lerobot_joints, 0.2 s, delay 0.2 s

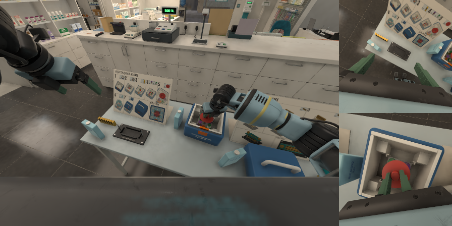R joints 70 40 -71 93 -122 79 44, 535 -224 124, 30 3 -95, 11 -99 0, 23. L joints 96 64 -59 125 -95 102 58, 404 299 397, 42 0 -91, -1 -100 0, 110. Torso joints 516. Base. Head 0 47. Camera 91 0 621, 68 0 -73, 0 -100 0
{"right_j1.pos": 70.5, "right_j2.pos": 40.3, "right_j3.pos": -70.7, "right_j4.pos": 93.4, "right_j5.pos": -122.3, "right_j6.pos": 79.3, "right_j7.pos": 44.1, "right_grip.pos": 21, "left_j1.pos": 96.3, "left_j2.pos": 63.5, "left_j3.pos": -58.7, "left_j4.pos": 125.3, "left_j5.pos": -95.2, "left_j6.pos": 102.4, "left_j7.pos": 57.5, "left_grip.pos": 100, "t1.pos": 516.3, "forward.pos": 0.0, "left.pos": 0.0, "turn_left.pos": 0.0, "pan.pos": 0.0, "tilt.pos": 47.0}

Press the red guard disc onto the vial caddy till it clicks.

{"right_j1.pos": 69.5, "right_j2.pos": 39.8, "right_j3.pos": -71.3, "right_j4.pos": 92.3, "right_j5.pos": -123.3, "right_j6.pos": 77.9, "right_j7.pos": 43.9, "right_grip.pos": 12, "left_j1.pos": 96.6, "left_j2.pos": 63.3, "left_j3.pos": -58.7, "left_j4.pos": 125.0, "left_j5.pos": -95.3, "left_j6.pos": 102.5, "left_j7.pos": 57.4, "left_grip.pos": 100, "t1.pos": 515.2, "forward.pos": 0.0, "left.pos": -0.1, "turn_left.pos": 0.0, "pan.pos": 0.0, "tilt.pos": 47.0}
